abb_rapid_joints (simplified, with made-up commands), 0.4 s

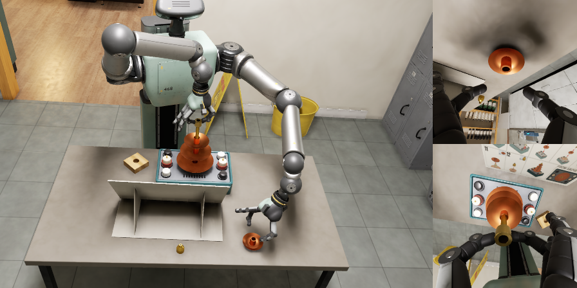R joints 135 11 -96 128 -61 36 -51, 301 17 308, -1 0 -100, -8 -100 0, 21, tips 0 -22 128, 23 77 145, 0 16 131, -23 86 142. L joints 86 24 -104 54 -53 28 -41, 702 120 76, 9 -50 -86, 98 19 0, 61, tips 0 40 137, 23 -102 129, 0 -38 139, -23 -102 130. Torso joints 685. Base. Camera 1428 -445 1245, -68 34 -65, 37 93 9
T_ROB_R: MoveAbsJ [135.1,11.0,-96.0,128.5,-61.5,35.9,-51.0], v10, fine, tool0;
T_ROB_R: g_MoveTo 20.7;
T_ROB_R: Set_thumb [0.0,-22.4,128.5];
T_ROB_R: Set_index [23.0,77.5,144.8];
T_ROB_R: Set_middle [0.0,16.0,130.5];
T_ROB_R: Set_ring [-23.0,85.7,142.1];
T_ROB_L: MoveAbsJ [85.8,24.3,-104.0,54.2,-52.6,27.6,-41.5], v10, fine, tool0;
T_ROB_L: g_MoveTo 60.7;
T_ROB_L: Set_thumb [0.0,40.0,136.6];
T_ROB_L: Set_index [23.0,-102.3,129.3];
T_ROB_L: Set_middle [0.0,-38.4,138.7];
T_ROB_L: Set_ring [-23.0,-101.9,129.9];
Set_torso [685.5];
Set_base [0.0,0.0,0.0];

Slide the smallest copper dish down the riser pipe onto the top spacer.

T_ROB_R: MoveAbsJ [134.6,10.9,-96.4,128.7,-61.4,35.2,-51.0], v10, fine, tool0;
T_ROB_R: g_MoveTo 5.9;
T_ROB_R: Set_thumb [0.0,-16.4,126.4];
T_ROB_R: Set_index [23.0,77.5,144.7];
T_ROB_R: Set_middle [0.0,5.8,125.7];
T_ROB_R: Set_ring [-23.0,89.4,139.4];
T_ROB_L: MoveAbsJ [84.6,23.6,-104.3,52.9,-51.8,27.7,-42.0], v20, fine, tool0;
T_ROB_L: g_MoveTo 55.3;
T_ROB_L: Set_thumb [0.0,36.0,132.6];
T_ROB_L: Set_index [23.0,-102.3,129.5];
T_ROB_L: Set_middle [0.0,-34.4,134.7];
T_ROB_L: Set_ring [-23.0,-102.5,129.6];
Set_base [-0.1,0.1,0.0];
